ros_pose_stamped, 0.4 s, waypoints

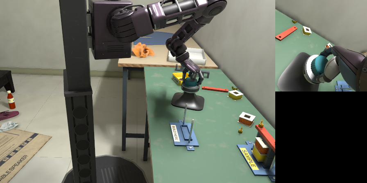R 411 -82 904, 1 -1 -100, 75 -66 1, 50, tips 1 7 103, 22 68 105, 7 71 104, -9 36 47, -18 35 43. Base. Camera -135 -960 1338, 27 85 -44, 96 -29 4
pose: {position: {x: 0.4110, y: -0.0823, z: 0.9040}, orientation: {x: 0.911, y: 0.412, z: 0.001, w: 0.004}}
gripper: {position: 0.0496}
thumb: {thumb_x: 0.0005, thumb_y: 0.0074, thumb_z: 0.1026}
index: {index_x: 0.0221, index_y: 0.0681, index_z: 0.1046}
middle: {middle_x: 0.0071, middle_y: 0.0712, middle_z: 0.1043}
ring: {ring_x: -0.0086, ring_y: 0.0362, ring_z: 0.0469}
little: {little_x: -0.0182, little_y: 0.0346, little_z: 0.0425}
base: {forward: 0.0000, left: 0.0000, turn_left: 0.000}

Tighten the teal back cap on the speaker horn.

pose: {position: {x: 0.4095, y: -0.0829, z: 0.9071}, orientation: {x: 0.855, y: 0.519, z: -0.002, w: -0.003}}
gripper: {position: 0.0726}
thumb: {thumb_x: 0.0075, thumb_y: -0.0014, thumb_z: 0.1036}
index: {index_x: 0.0211, index_y: 0.0813, index_z: 0.1047}
middle: {middle_x: 0.0062, middle_y: 0.0839, middle_z: 0.1053}
ring: {ring_x: -0.0086, ring_y: 0.0362, ring_z: 0.0499}
little: {little_x: -0.0182, little_y: 0.0336, little_z: 0.0465}
